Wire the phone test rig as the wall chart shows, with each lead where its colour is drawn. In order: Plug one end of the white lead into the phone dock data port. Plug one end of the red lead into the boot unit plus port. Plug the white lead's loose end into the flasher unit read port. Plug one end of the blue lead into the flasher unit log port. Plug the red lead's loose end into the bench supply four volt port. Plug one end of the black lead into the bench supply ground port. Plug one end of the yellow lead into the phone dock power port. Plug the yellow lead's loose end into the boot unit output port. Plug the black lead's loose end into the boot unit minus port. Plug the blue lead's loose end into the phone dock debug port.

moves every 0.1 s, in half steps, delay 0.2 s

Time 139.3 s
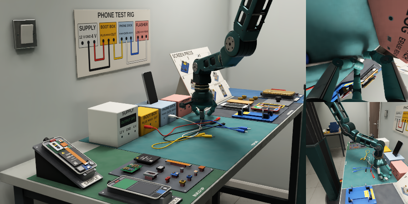C513 R555612683513579560516439577025t500508634i524514653m477513652e577528608

Rt500497502
Rt500498499
Rt500498497
Rt500497497
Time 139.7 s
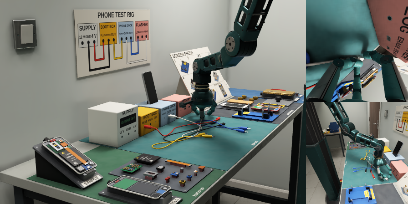C513 R555611682513579560516439577024t500507639i524514652m477513652e577528608

Rt500497498
Rt500497498
Rt500499496
Rt500501496
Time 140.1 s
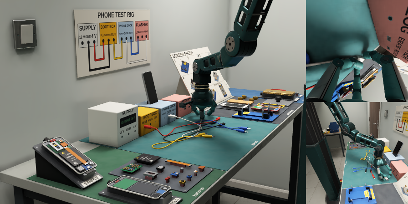C513 R555612683513579560516439577024t500508632i523514652m477513652e577528608

Rt500503497
Rt500504499
Rt500503504i500500501
Rt500499508
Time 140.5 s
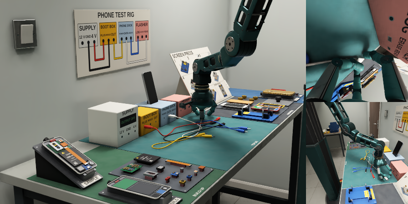C513 R555612683513579560516439578025t500509627i523514652m477513652e577528608

Rt500497509i501500501
Rt500494510
Rt500493508
Rt500493506
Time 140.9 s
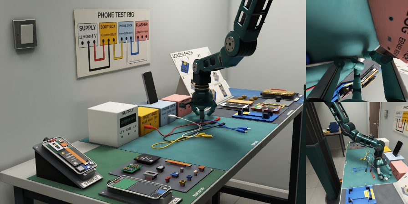C513 R555612682513579560516439577026t500510634i523514653m477513652e577528608

Rt500494503
Rt500496500
Rt500498498i500500499
Rt500500496
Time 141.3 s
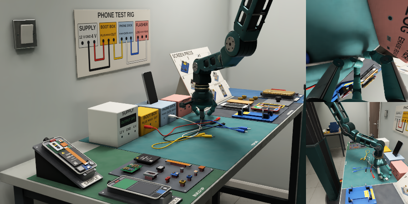C513 R555612683513579560516439577024t500507638i524514653m477513652e577528608

Rt500500496
Rt500500496
Rt500501495
Rt500501495
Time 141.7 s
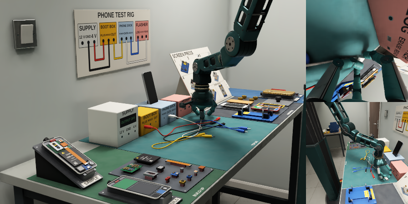C513 R555612683513579560516439577025t500509632i524514652m477513652e577528608

Rt500502497
Rt500500505i500500501
Rt500499508m499501501
R500498500t500498508i500500501
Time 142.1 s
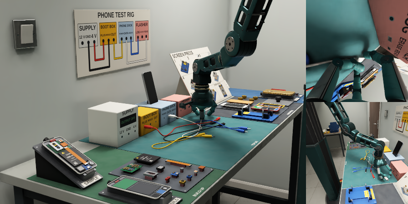C513 R555612683513579560516439577026t500510626i524514652m477513652e577528608

R500492500504500500500t500498508i500500502
R500488502508500499500t500498507i500500501
R494490504510504497500i500500499m501500500
R490496507508504497500t500500501
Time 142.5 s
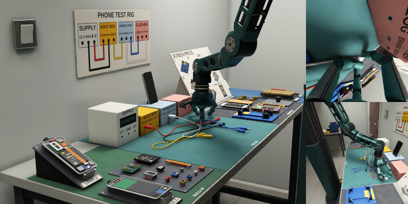C513 R555611682513579561516438577026t500509636i524514653m476514653e577529607

R492500505504504500500
R498504502502502500500
R500508500
R502510500
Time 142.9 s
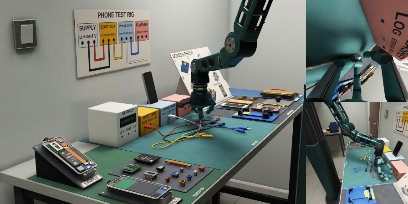C513 R554610684515575564517434573025t500508640i524514653m476514653e576529606

R502508500t500501495
Rt500495499
Rt500490502
Rt500487504
